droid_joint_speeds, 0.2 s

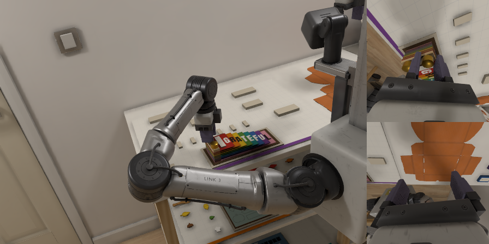R joints 164 49 -133 89 -48 111 -150, 402 -372 273, 0 0 -100, 0 -100 0, 94. L joints 124 62 -97 123 117 -101 -71, 379 282 79, 0 0 -100, 72 -69 0, 31. Torso joints 87. Base. Camera -381 684 684, 78 -33 -53, -48 -86 -16

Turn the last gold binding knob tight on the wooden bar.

[0.00, 0.00, 0.00, -0.01, 0.00, 0.00, 0.00, 0.00, 0.15, -0.01, -0.18, 0.00, 0.02, 0.07, 2.06, 0.67, -0.001, 0.000, 0.000, 0.00]
